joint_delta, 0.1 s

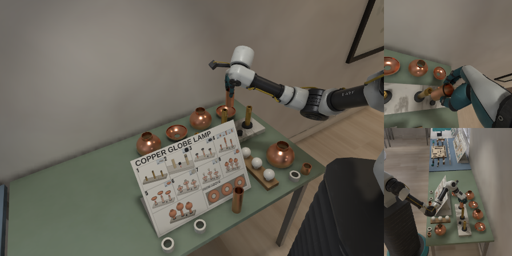R joints 19 43 98 7 -105 69, 432 -548 293, 0 0 -100, 25 -97 0, 31, tips 15 23 124, 24 68 126, 6 68 125, -10 42 56, -22 42 51. Torso joints 457. Base. Camera 377 382 857, 19 -75 -64, -98 -21 -5

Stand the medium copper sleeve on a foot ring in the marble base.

R413594484582512662485t502513497i499493498m500495498r500500500l500500500 B500500500
